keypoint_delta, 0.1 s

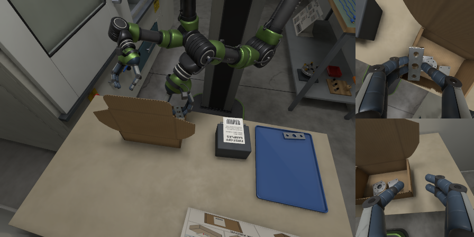R -242 516 538, -20 57 -79, -97 0 25, 44, tips 0 -31 145, 12 30 147, -12 30 147. L -19 542 418, -2 97 -25, -98 -6 -17, 24, tips 0 22 145, 12 -20 146, -12 -20 146. Base. Camera 1472, -4 82 58, 100 4 0

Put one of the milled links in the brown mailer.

R500500500504500499496500501t500500500i500500500m500500501 L439500507513503510484501505t500496499i500504499m500503499 B500500500
